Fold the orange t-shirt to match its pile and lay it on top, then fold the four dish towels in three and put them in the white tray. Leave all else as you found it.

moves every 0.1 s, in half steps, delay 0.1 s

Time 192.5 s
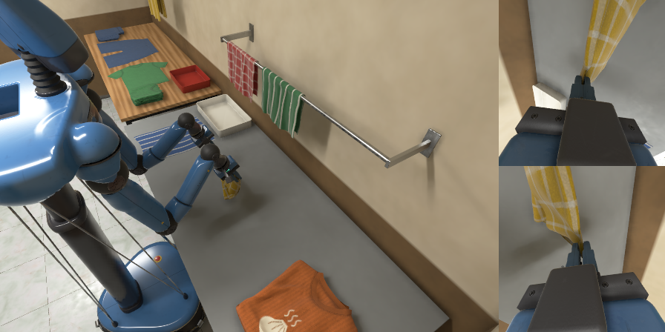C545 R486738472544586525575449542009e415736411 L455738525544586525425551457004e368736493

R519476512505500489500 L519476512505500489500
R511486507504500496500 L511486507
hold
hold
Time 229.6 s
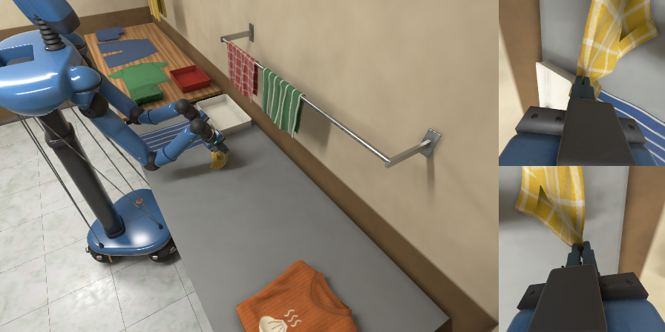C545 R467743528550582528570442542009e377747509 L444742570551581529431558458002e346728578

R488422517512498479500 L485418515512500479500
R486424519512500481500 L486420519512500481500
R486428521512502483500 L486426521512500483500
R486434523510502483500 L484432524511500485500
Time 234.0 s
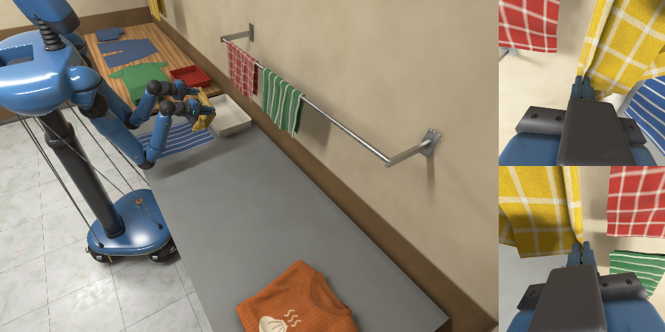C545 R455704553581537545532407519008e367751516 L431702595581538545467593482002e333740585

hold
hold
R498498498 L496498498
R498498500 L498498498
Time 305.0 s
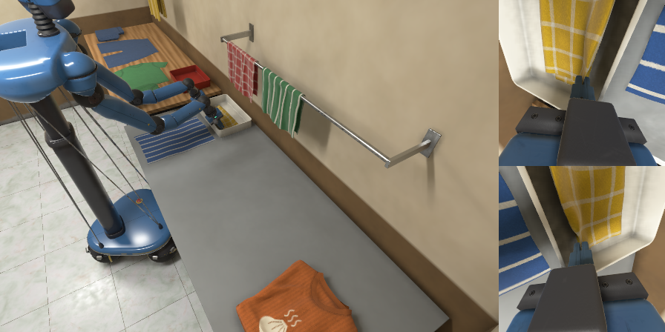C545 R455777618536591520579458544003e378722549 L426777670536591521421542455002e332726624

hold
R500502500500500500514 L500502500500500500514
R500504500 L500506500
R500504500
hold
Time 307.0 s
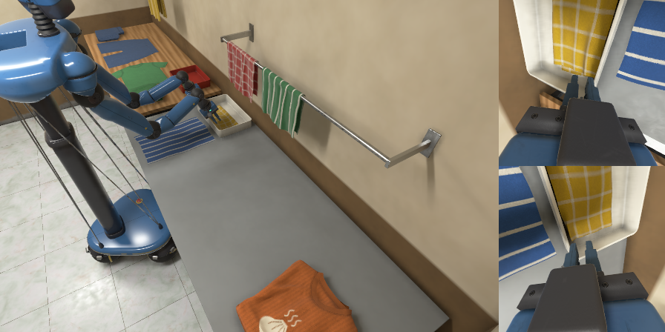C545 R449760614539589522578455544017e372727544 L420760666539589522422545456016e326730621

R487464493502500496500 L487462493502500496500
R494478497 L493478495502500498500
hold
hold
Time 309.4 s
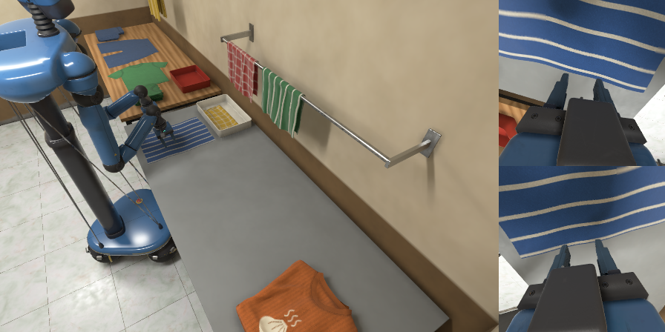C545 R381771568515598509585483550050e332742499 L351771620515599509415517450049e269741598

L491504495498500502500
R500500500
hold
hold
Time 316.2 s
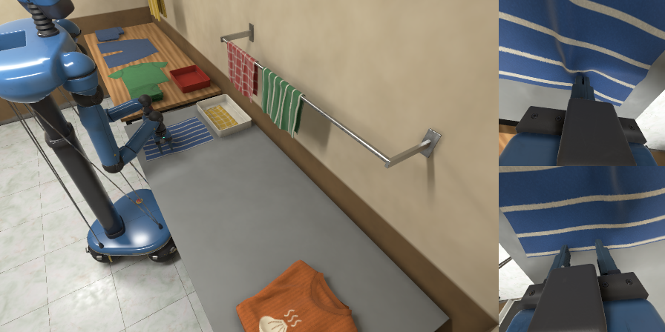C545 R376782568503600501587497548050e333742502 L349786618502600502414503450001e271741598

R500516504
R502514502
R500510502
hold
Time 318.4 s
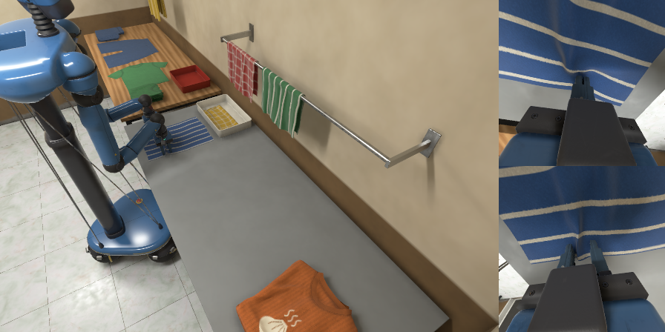C545 R376786569501600500588499548030e334742502 L349786618502600502414503450001e271741598

R502506500500500500490
R502504500502500500490
hold
R500506500500500500490
R500506502500500500490
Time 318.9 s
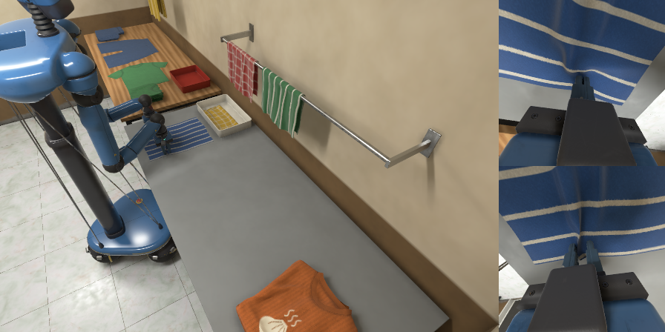C545 R376786569501600501587499548020e334742502 L349786618502600502414503450001e271741598

R500504502500500500490
hold
R502504500500500500495
R502504500500500500495
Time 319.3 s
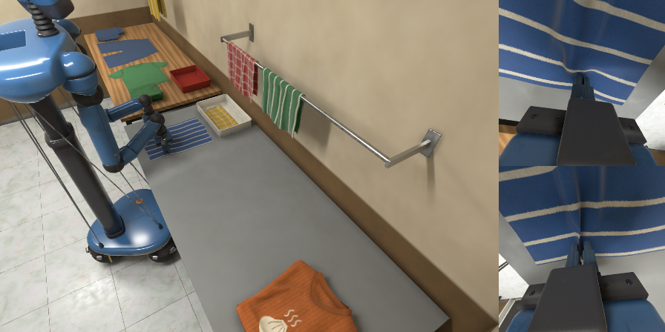C545 R376786569501600501587499548006e334742502 L349786618502600502414503450001e271741598

hold
hold
R500506500
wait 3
R500504500
hold
R500506500
hold
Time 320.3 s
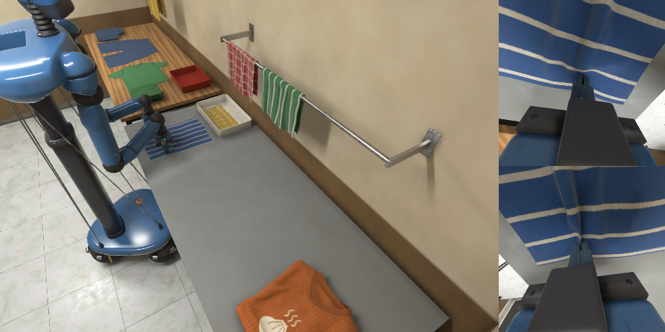C545 R376786569501600501587498548003e334742502 L349786618502600502414503450001e271741598

hold
hold
hold
hold
R500504500
hold
R500506500
hold
hold
hold
hold
hold
hold
R500504500
hold
R500506500
hold
hold
hold
hold
hold
hold
R500504500
hold
R500506500
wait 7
R500504500
hold
R500506500
hold
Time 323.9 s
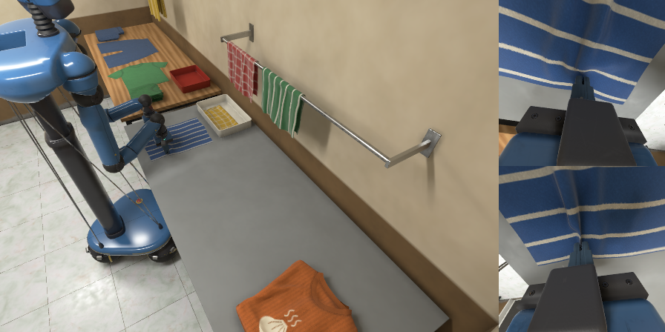C545 R376786569501600501587498548003e334742502 L349786618503600502414503450001e271741598

hold
R502492500502500496500 L500494502502500496500
R504476500505500491500 L502478504505500491500
R506464501507500489500 L505464508507500489500
R508458501507500487500 L505458508507500489500
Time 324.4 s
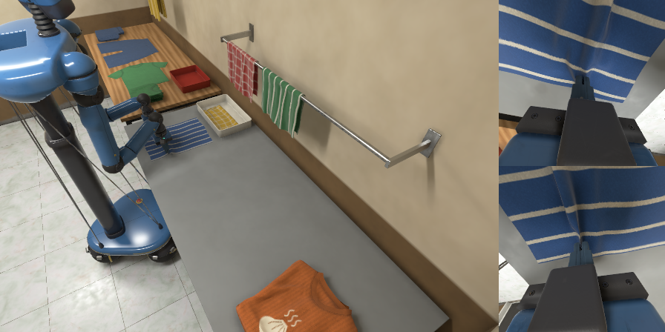C545 R377781569507600504587492548003e333742501 L349782619508600505414509450001e269741598

R510456503507500487500 L507456509507500487500
R513454507507500487500 L511454511507500485500
R519448510509500485500 L515450515509500485500
R523444512510500483500 L520446516511500485500
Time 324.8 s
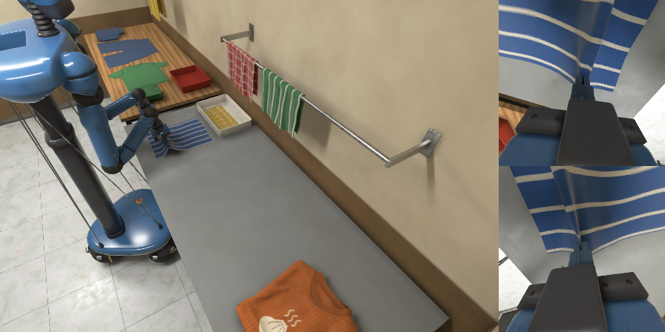C545 R380771571517598510586480547003e333742500 L351771622518598510416521451001e268741597

R528442515510500483500 L526440520510500483500
R534440521510500481500 L532438525510500481500
R540438524510500481500 L537438529510500481500
R543436526510500481500 L541436530512500481500
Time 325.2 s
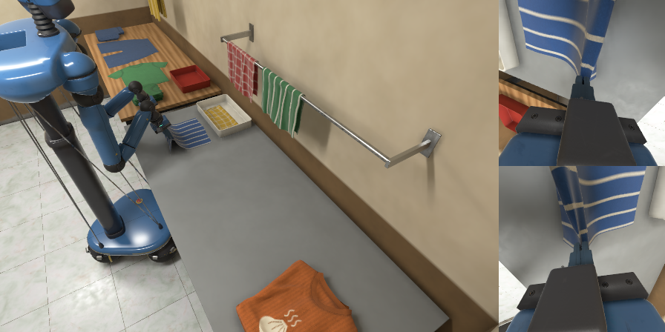C545 R388757575531593518582464545003e335742505 L358757627532593518419536453001e273742598

R543434528510502479500 L543434532512500481500
R545432530510500479500 L543434532512500481500
R547434530512500481500 L543432532512500481500
R547432532512500481500 L547432534510500481500
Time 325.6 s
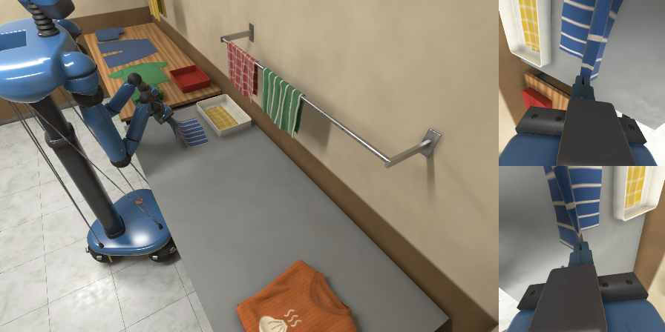C545 R398742581545586525575449541003e340742513 L368742634545586526426552457001e282742601

R547432532510500479500 L549432534510500481500
R549434534510500479500 L549434534512500481500
R547436532510500481500 L547436532512500481500
R545438530510500483500 L543438530510500481500
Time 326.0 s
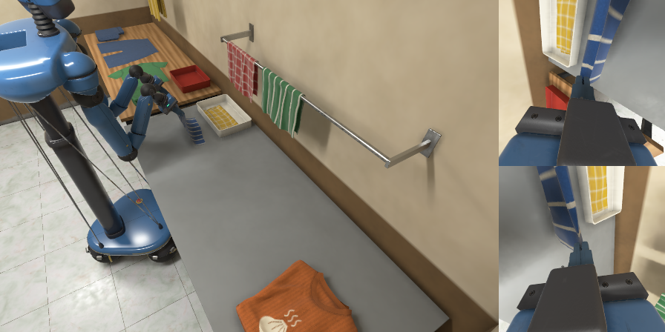C545 R408727589557576532566435537003e347741523 L379727641557576532434565462001e295742605

R541440526508500483500 L541440528508500483500
R538442525508500483500 L538442525509500485500
R536444523509500485500 L534444523509500485500
R534448521509500487500 L532448523509500487500
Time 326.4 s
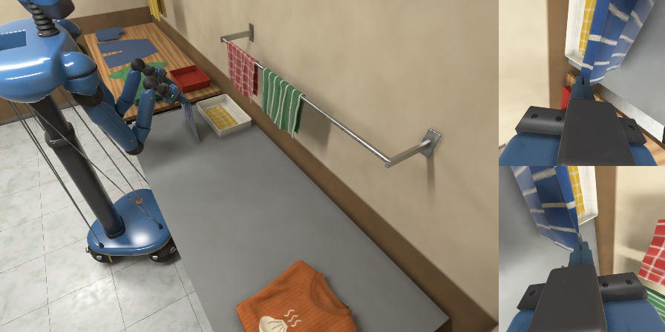C545 R417714594565566537558425532003e352738531 L388714647565566536443575467001e305740609

R530450521507500487500 L530450521509500487500
R528454519507500487500 L528454519507500487500
R526456516507500489500 L526456518507500489500
R523460514505500489500 L524458516507500491500
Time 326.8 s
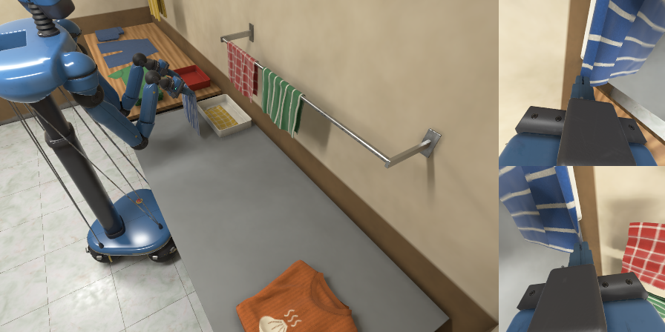C545 R424704599571558540551419528003e357735537 L394704651571558540450581471001e313737613

R521464514505500491500 L521464512505500491500
R517470510505500493500 L517470510503500492500
R509480505 L509482507
R502494502500500498500 L502494502
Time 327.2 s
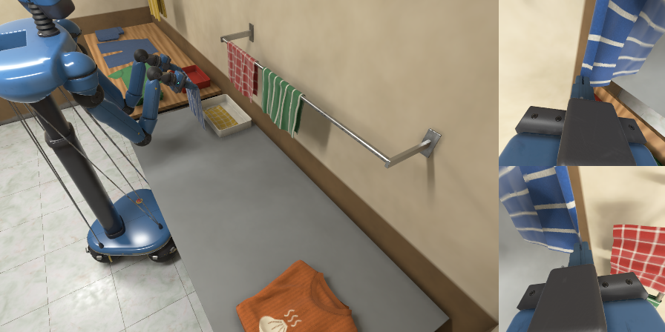C545 R428697601573554542547416526003e360733541 L398698654574554541454584473001e317735615

hold
hold
hold
hold
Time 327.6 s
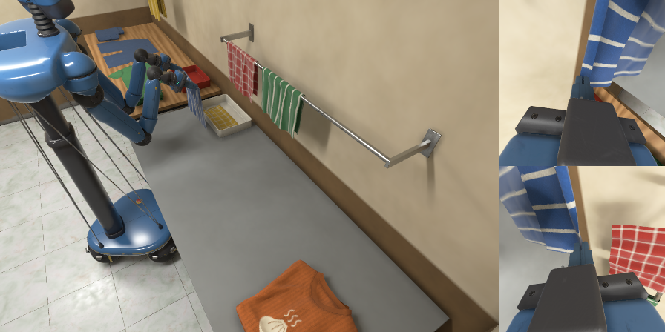C545 R428697601574553542547415526003e360733541 L398698654574553541454585473001e317735615

hold
hold
hold
hold
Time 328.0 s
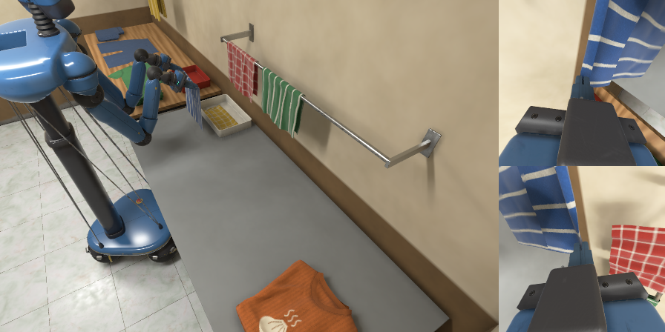C545 R428697601574553542547415526003e360733541 L398698654574553541454585473001e317735615

hold
hold
hold
hold
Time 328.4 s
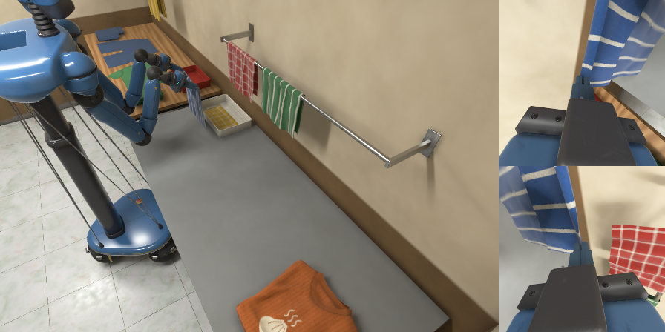C545 R428697601574553542547415526003e360733541 L398698654574553541454585473001e317735615

hold
hold
hold
hold
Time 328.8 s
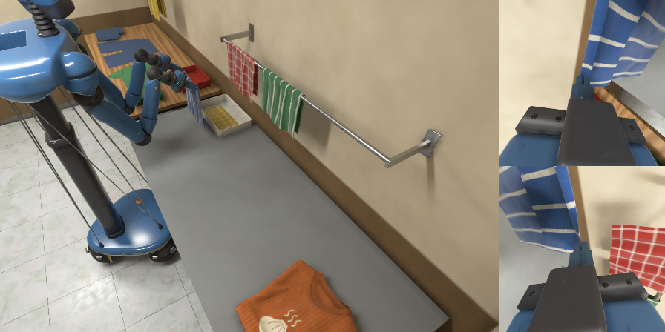C545 R428697601574553542547415526003e360733541 L398698654574553541454585473001e317735615

hold
hold
hold
hold
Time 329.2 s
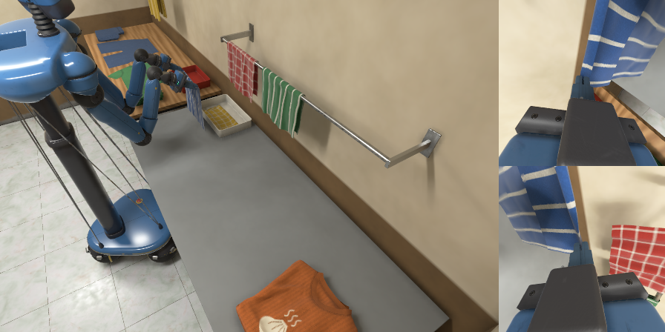C545 R428697601574553542547415526003e360733541 L398698654574553541454585473001e317735615

hold
hold
hold
hold
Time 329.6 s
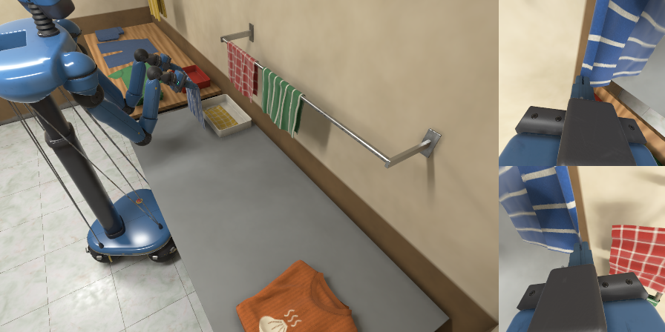C545 R428697601574553542547415526003e360733541 L398698654574553541454585473001e317735615

hold
hold
hold
hold
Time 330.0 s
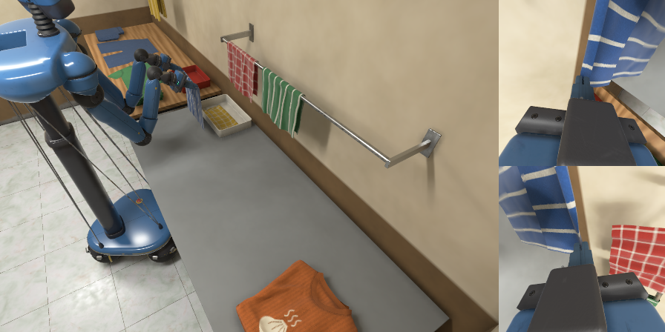C545 R428697601574553542547415526003e360733541 L398698654574553541454585473001e317735615

hold
hold
hold
hold
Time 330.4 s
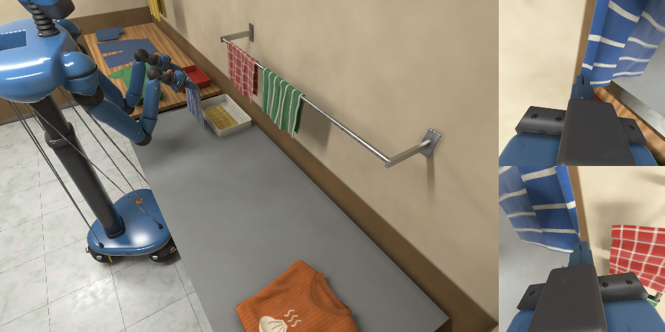C545 R428697601574553542547415526003e360733541 L398698654574553541454585473001e317735615

hold
hold
hold
hold
R509496505 L509496507
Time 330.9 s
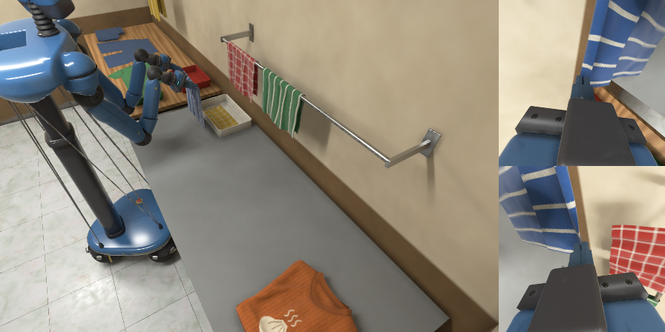C545 R428697601574553542547415526003e360733541 L398698654574553541454585473001e317735615

R519494510 L517494512
R523494514500502498500 L522494516502500500500
R526496516 L526496516
R526496516 L526496518
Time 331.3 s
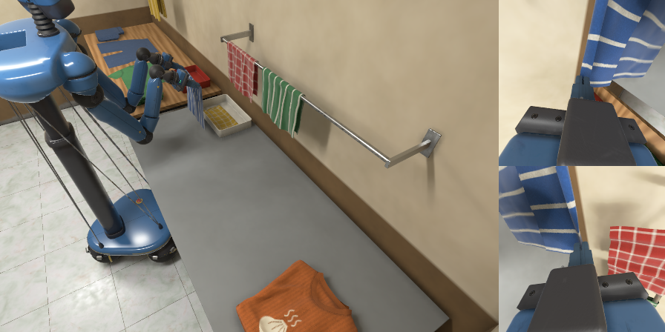C545 R432696604574553541546415526003e363731543 L402697656574553541454585474001e321733617

R528496515 L526496518
R528498517 L528496517
R528498517 L528498517
R530502517 L528500517
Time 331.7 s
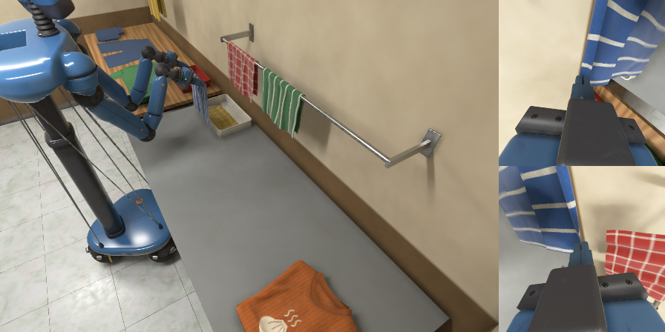C545 R438696608574553541546415526003e366729546 L409696660574553541454585474001e325731619

R530502517 L530502519
R530506517 L530508519
R528510517500500502500 L528510517500500500500
R523514514 L521512514
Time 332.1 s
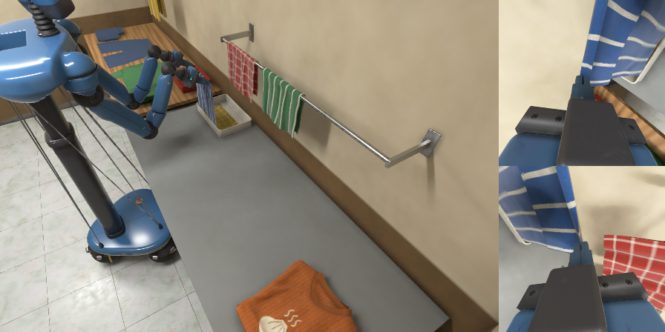C545 R445697612574553541547415526003e369727548 L415697664574553541453585474001e328729621

R517516508498500500500 L515516511500498502500
R509518505 L509518507
R504516502500500502500 L504516502498500502500
R502518500 L502518502
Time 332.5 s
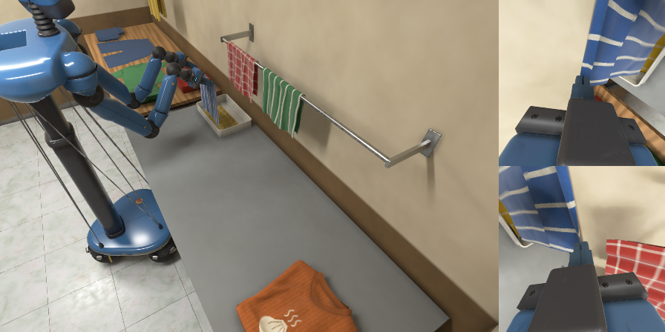C545 R448701614574554541547416526003e370727547 L419701667573555542452584473001e328729621

R500520500 L502520502
R500520500498500500500 L500520500
R500518500 L498518500
R500510500 L500510500
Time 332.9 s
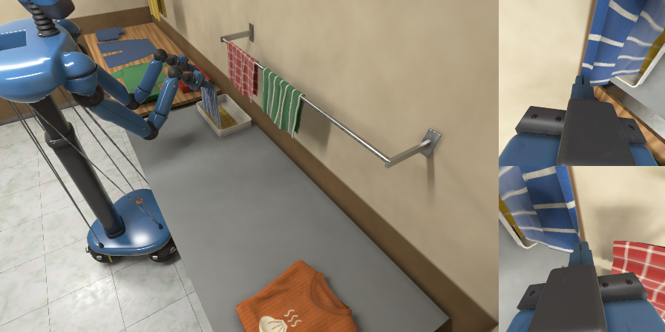C545 R449706614573555540548417527003e368728545 L419706667573555541452583473001e325731620

L500504500500500502500
hold
hold
hold
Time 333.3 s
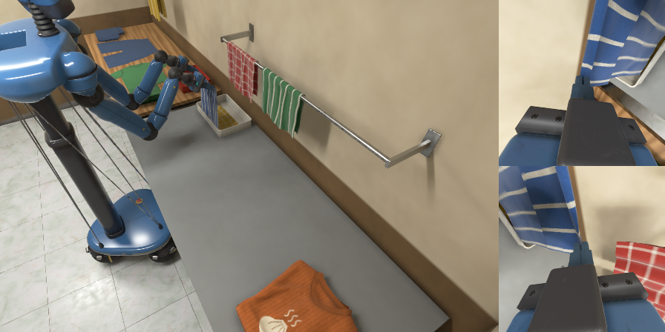C545 R449706614573555540548417527003e368728545 L419707667572556541451583473001e325731620

hold
hold
hold
hold
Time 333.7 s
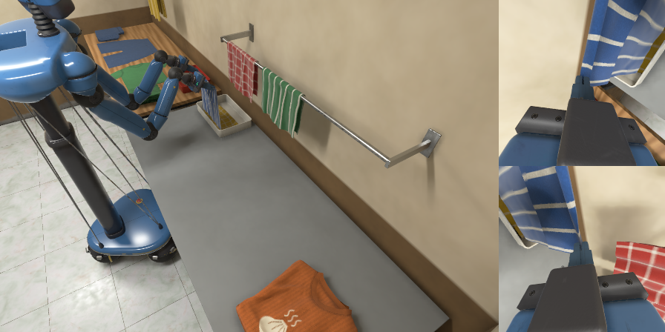C545 R449706614573555540548417527003e368728545 L419707667572556541451583473001e325731620

hold
hold
hold
hold
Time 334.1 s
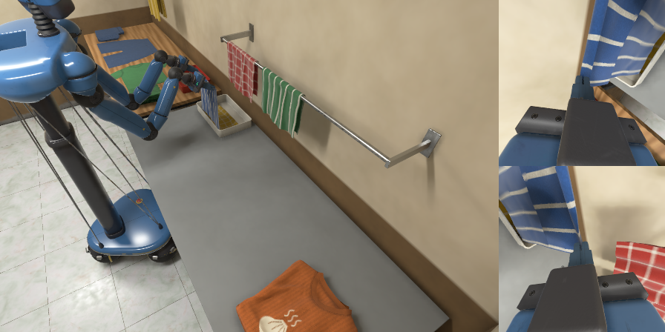C545 R449706614573555540548417527003e368728545 L419707667572556541451583473001e325731620

hold
hold
hold
hold
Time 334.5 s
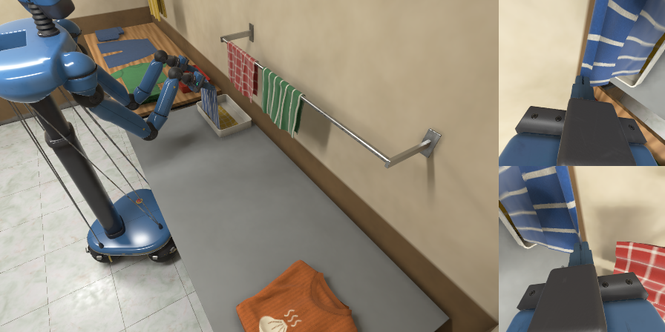C545 R449706614573555540548417527003e368728545 L419707667572556541451583473001e325731620

hold
hold
hold
R504510502 L504508504
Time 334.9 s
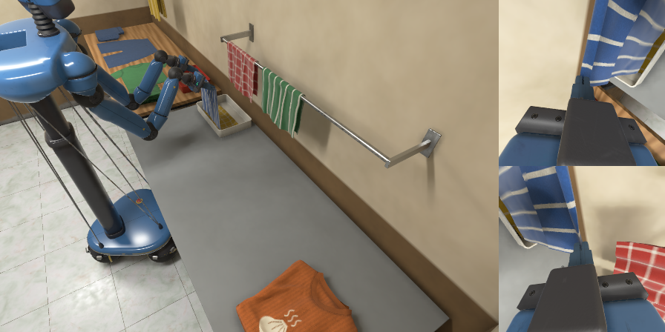C545 R449706614573555540548417527003e368728545 L419707667572556541451583473001e325731620

R511518505500500502500 L509516505
R517518508 L513518509
R519516512 L519516512
R524514516 L524514516
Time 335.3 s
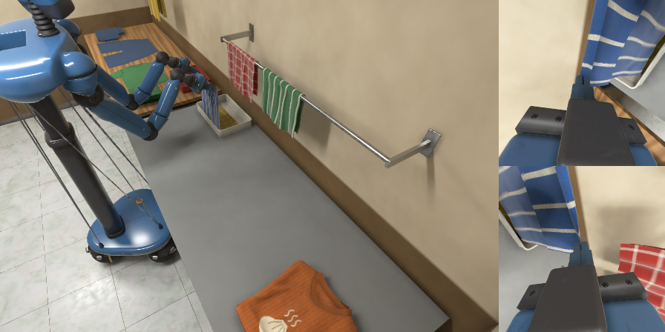C545 R451710616572556540549417527003e369728545 L422710668572556541451583473001e325731620

R530512517 L528512517
R532512517 L532512519
R532516519 L532514521
R530518519 L530516519
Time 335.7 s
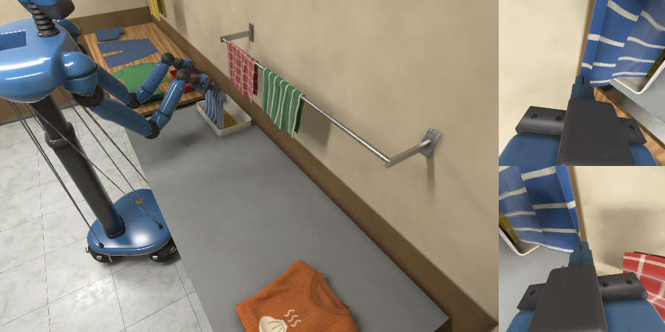C545 R458713620572556540549417527003e372725547 L428713672572556541451583473001e329728622

R528518517 L528518517
R526520516 L524522516
R523522514 L521522514
R519522510 L519520512
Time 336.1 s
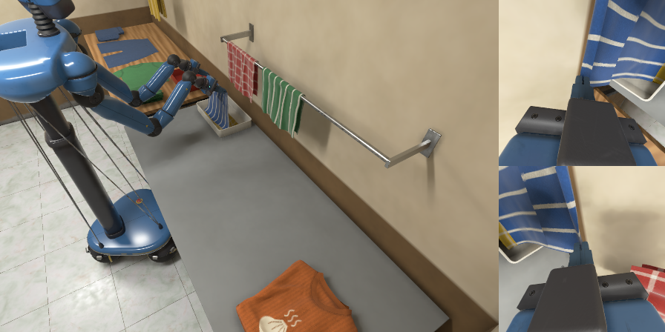C545 R464718624572556540549417527003e375723549 L435718676572556541451583473001e331727623

R515520509 L515518511
R509510505 L509512505
hold
R498500498
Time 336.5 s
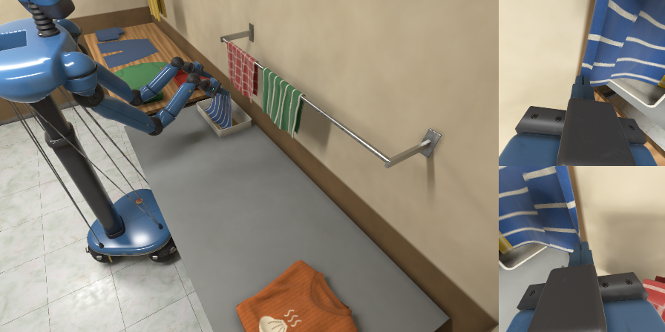C545 R467722626572556540549417527003e376723549 L438722678572556541451583473001e331726624

hold
hold
hold
hold
